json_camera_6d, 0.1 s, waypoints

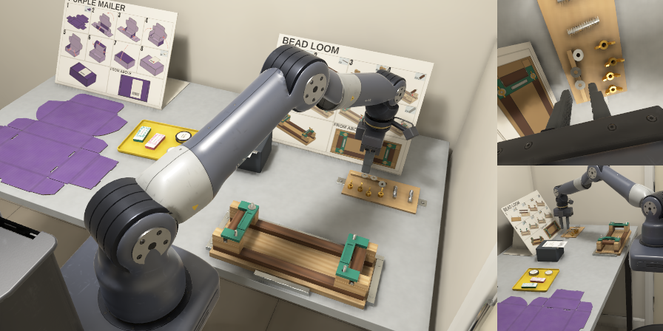R 308 -3 1169, -2 78 63, -38 58 -72, 28. Base. Camera 789, 2 -77 -64
{"arm": {"position": [0.308, -0.003, 1.169], "rotation": [0.923, 0.258, -0.284, -0.383, 0.576, -0.722], "gripper": 0.028}, "base": [0.000, 0.000, 0.000]}

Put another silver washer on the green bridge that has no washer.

{"arm": {"position": [0.308, -0.003, 1.169], "rotation": [0.924, 0.254, -0.285, -0.381, 0.575, -0.724], "gripper": 0.028}, "base": [0.001, 0.000, 0.000]}
